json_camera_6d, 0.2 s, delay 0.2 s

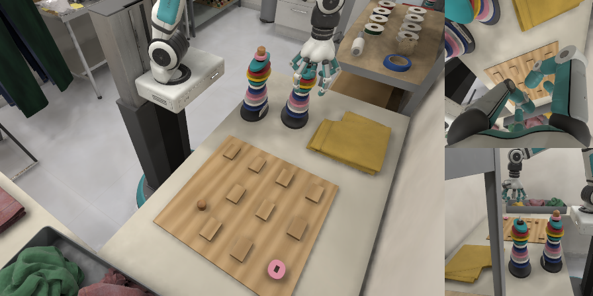R 291 -217 873, 3 72 70, -32 67 -68, 84, tips 0 28 100, 26 -8 108, 36 49 147, -36 49 147, -26 -8 108. Base. Camera 842, 0 -65 -76
{"arm": {"position": [0.291, -0.217, 0.873], "rotation": [0.948, 0.200, -0.246, -0.315, 0.667, -0.675], "gripper": 0.084, "thumb": [0.000, 0.028, 0.100], "index": [0.026, -0.008, 0.108], "middle": [0.036, 0.049, 0.147], "ring": [-0.036, 0.049, 0.147], "little": [-0.026, -0.008, 0.108]}, "base": [0.000, 0.000, 0.000]}

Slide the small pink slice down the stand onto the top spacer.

{"arm": {"position": [0.270, -0.128, 0.836], "rotation": [0.930, 0.249, -0.271, -0.368, 0.653, -0.662], "gripper": 0.084, "thumb": [0.000, 0.028, 0.100], "index": [0.025, -0.008, 0.109], "middle": [0.036, 0.049, 0.147], "ring": [-0.036, 0.050, 0.147], "little": [-0.025, -0.008, 0.109]}, "base": [0.000, 0.000, 0.000]}
